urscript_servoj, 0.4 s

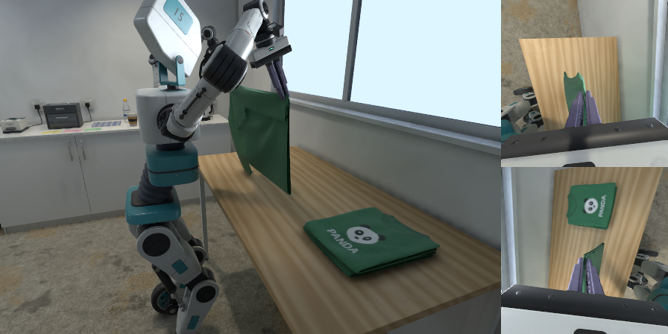R joints 154 56 -104 104 -64 103 -41, 398 -279 1245, 40 0 -92, -92 0 -40, 8. L joints 1 127 37 100 125 -92 -60, 401 347 1246, 40 0 -92, 92 0 40, 7. Torso joints 336. Base. Camera -48 -1147 1338, 33 88 -34, 94 -35 0
servoj([2.6853, 0.9721, -1.8190, 1.8219, -1.1090, 1.7986, -0.7142]) # right
rq_move(240) # right
servoj([0.0167, 2.2147, 0.6464, 1.7491, 2.1781, -1.6113, -1.0500]) # left
rq_move(241) # left
set_torso([0.336])
set_base([0.000, 0.000, 0.0000])

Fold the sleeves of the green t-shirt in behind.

servoj([2.7266, 0.9587, -1.7852, 1.7399, -1.1164, 1.8674, -0.7648]) # right
servoj([0.0358, 2.2675, 0.6913, 1.6907, 2.2166, -1.6331, -1.0472]) # left
rq_move(239) # left
set_base([0.000, 0.000, -0.0001])
